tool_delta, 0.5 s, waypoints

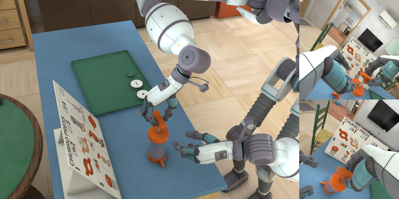R 56 849 840, 0 100 1, -96 0 -27, 25, tips 19 34 153, 34 78 154, 10 81 155. L 138 864 754, -67 30 68, 72 0 70, 26, tips 21 -26 153, 22 -90 155, 9 -55 93. Base. Camera 1065, 2 67 74, 100 -3 0

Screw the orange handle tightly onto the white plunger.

R500501431500500500534t502482500i499520500m499518499 L499500497t500501500i500500500m500501500 B500500500
